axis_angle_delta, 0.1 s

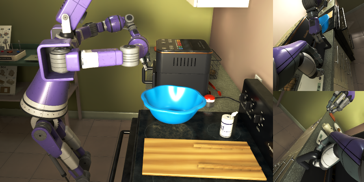R 508 203 141, 26 -5 -97, 22 98 0, 15, tips 16 31 124, 23 61 125, 7 62 126, -10 43 56. L 481 423 206, 10 -7 -99, -29 95 -9, 17, tips 15 -31 124, 24 -63 125, 7 -63 125, -10 -40 66. Base. Camera 207 -1348 693, 14 90 -41, 99 -15 0

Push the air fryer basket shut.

right position: 0.8 -0.2 0.2; rotation: 0.29 -0.94 -0.19 0.2; gripper: 0.1; thumb: 0.0 2.7 -1.1; index: -0.2 -1.2 -0.5; middle: -0.2 -1.6 -0.8; ring: 0.0 0.0 0.0
left position: 0.0 0.0 0.0; thumb: -0.1 0.0 0.0; middle: 0.0 -0.1 0.0; ring: 0.0 -0.1 -0.1
base: 0.0 0.0 0.0
